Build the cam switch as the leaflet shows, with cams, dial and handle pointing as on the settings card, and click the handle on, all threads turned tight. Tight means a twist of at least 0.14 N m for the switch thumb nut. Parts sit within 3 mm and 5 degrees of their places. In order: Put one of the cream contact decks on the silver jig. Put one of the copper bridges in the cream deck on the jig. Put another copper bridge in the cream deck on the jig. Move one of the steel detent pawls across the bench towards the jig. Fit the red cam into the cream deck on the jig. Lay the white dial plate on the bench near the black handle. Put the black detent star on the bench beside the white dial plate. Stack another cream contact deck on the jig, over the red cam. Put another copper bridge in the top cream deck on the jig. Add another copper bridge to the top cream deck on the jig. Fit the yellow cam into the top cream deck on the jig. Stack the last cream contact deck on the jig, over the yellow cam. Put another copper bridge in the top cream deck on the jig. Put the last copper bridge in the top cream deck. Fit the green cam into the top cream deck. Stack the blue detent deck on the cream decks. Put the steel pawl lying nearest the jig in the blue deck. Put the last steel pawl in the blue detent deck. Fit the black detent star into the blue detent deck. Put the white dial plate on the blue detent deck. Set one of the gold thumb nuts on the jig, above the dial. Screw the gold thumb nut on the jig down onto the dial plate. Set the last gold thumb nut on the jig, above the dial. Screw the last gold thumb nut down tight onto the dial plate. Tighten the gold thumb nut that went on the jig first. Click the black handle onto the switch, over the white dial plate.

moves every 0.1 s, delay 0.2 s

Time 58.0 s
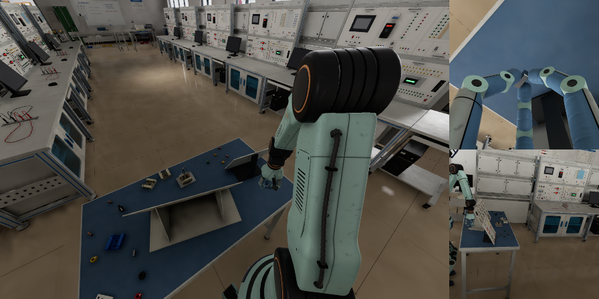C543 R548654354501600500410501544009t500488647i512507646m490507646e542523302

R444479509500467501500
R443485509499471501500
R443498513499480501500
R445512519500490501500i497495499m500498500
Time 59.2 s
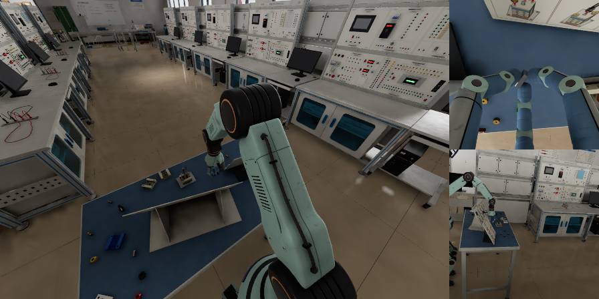C543 R487668381500600500401500513010t500487647i512507647m490507646e514546323

R479535519501507501500
R491531509
R498518503
hold
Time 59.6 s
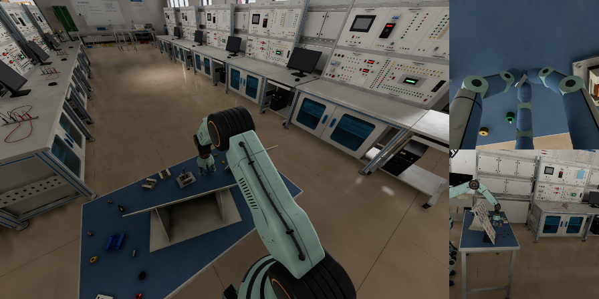C543 R477684389500600500403500523010t500487647i512507647m490507646e507562331

R500501500500501500500
R500501500500501500500
hold
R500500500
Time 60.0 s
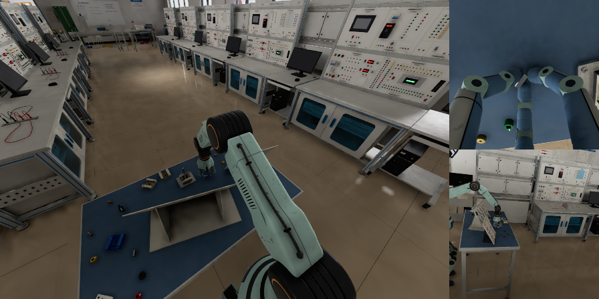C543 R477685390500600500403500524010t500487647i512507647m490507646e506563332

R500502500
R500504500
R500505500
hold
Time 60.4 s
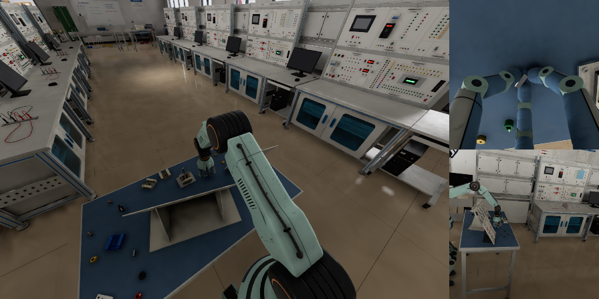C543 R477685390500600500403500524010t500487647i512507647m490507646e506564332

R500501500
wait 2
Rt500503498i498498498
Rt500501500i499499500m500499500
Rt500499500i501501500m499501500
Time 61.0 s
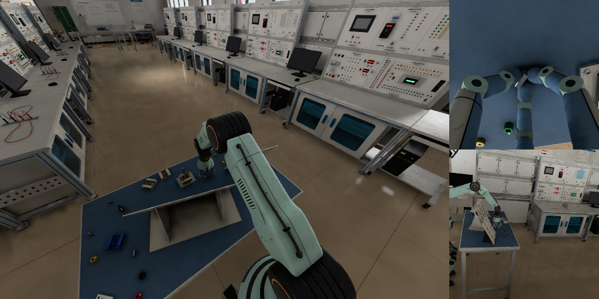C543 R477686390500600500403500524010t500487647i512507647m490507646e506564332

Rt500497500i503502500m497502500
Rt500495500i505502500m495503500
Rt500493499i506503499m494503500
Rt500495500i504502500
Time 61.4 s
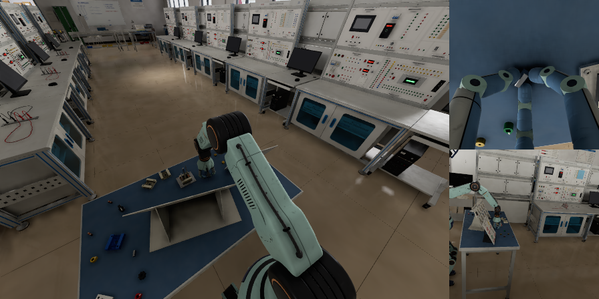C543 R477686390500600500403500524015t500484647i514508647m488508646e506564332

Rt500498500
hold
Rm499500500
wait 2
R500485500500499500500t500498500i501501500m498501500
R500467499500498500500
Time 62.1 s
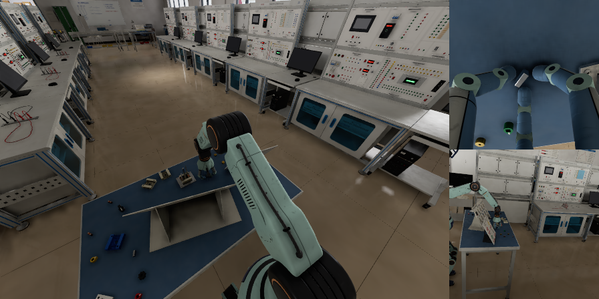C543 R477686390500600500403500524024t500480647i518510647m483510646e506564332

R500451497500497500500
R500443495500494500500
R499438492500492500500
R498438487499492500500
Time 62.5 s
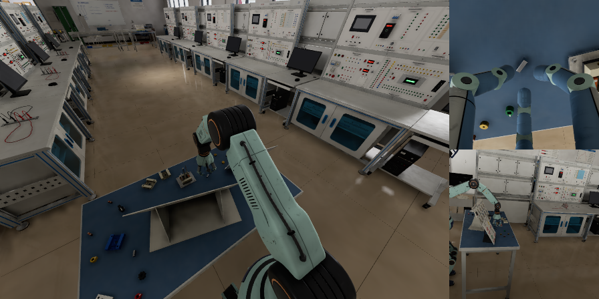C543 R477667389499600501402499519028t500478647i519511647m481511646e509552326

R497439481499491499500
R496442475499490499500
R494447468499490500500
R493451460499490500500
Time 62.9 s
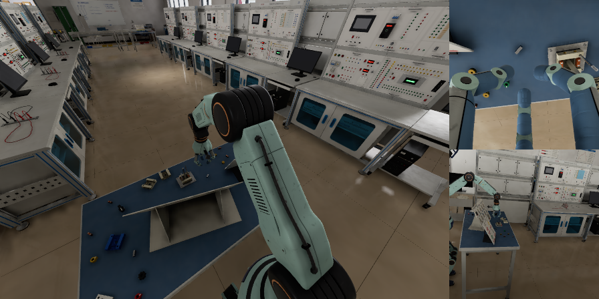C543 R476643382500600501400500507028t500478647i519511647m481511646e514536313

R492459452500489500500
R490468447499489500500
R489477442499489499500
R489486439499489499500
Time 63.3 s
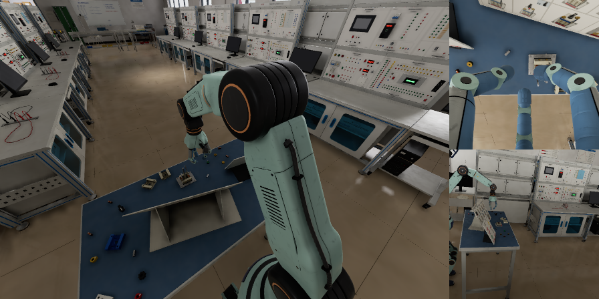C543 R472622361499600501401499489028t500478647i519511647m481511646e519523296

R489493438499489500500
R489497436499489500500
R489499436499489500500
R489500436499489500500
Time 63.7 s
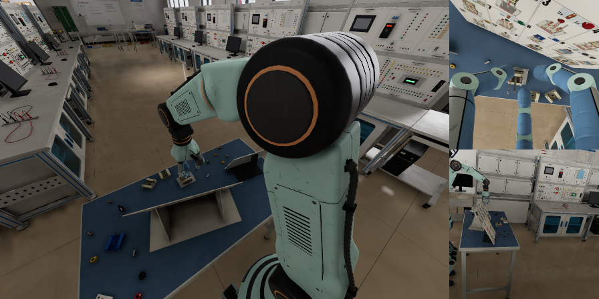C543 R468618337500600501403500475028t500478647i519511647m481511646e526516280

R488501435498490500500
R488502436498491500500
R489505437499492500500
R489511441499493500500
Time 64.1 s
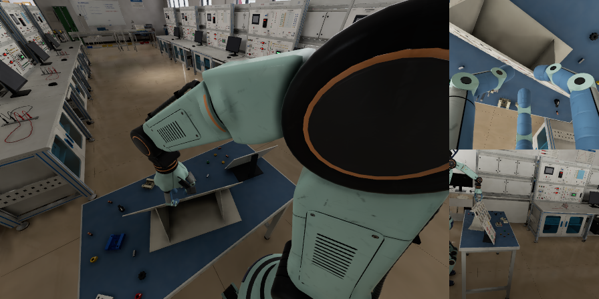C543 R463618310500600501408500460028t500478647i519511647m481511646e531513272

R492525460498495500500
R496538479498496500500
R498541493
R499538498
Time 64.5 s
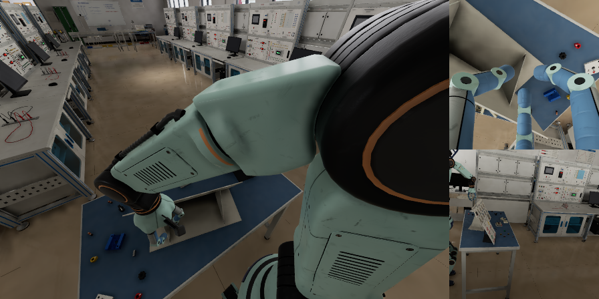C543 R460628288501600501413501451028t500478647i519511647m481511646e528514271

R500536499
R500537499500500501500
R499536500
R500536500
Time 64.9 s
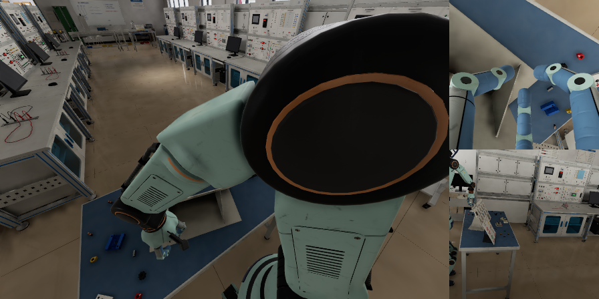C543 R459642288500600500413500451028t500478647i519511647m481511646e517517274

R500536500
R500536500
R500532500
R500526500
